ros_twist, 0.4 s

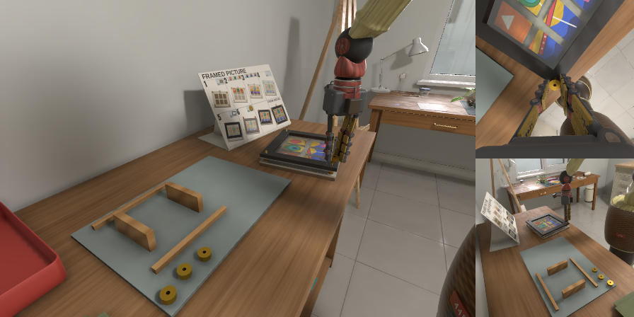R 391 -335 921, 0 1 -100, -90 -44 0, 23. Base. Camera 490 336 1218, 24 -86 -44, -97 -26 -1

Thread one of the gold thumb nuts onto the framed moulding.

twist: {linear: {x: 0.002, y: -0.004, z: -0.011}, angular: {x: 0.01, y: 0.02, z: -0.28}}
gripper: {position: 0.019}
cmd_vel: {linear: {x: 0.000, y: 0.000}, angular: {z: 0.000}}
